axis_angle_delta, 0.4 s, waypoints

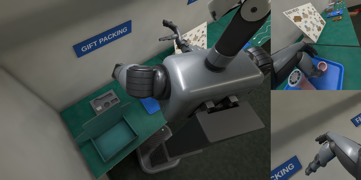R 542 -62 1242, 50 86 -7, 80 -43 42, 96, tips 17 -13 122, 29 106 123, 6 107 125, -18 107 121. L 339 -158 873, -14 -27 -95, -89 46 0, 60, tips 17 -8 124, 27 -84 125, 6 -85 125, -13 -40 66. Base. Camera -168 314 1838, 48 -14 -87, -25 -97 2

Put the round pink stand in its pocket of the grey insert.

right position: 0.0 0.0 0.0
left position: -0.8 -1.0 -5.6; gripper: 6.0; thumb: 0.0 0.0 0.0; index: 0.0 0.0 0.0; middle: 0.0 0.0 0.0; ring: 0.0 0.0 0.0
base: 0.0 0.0 0.0
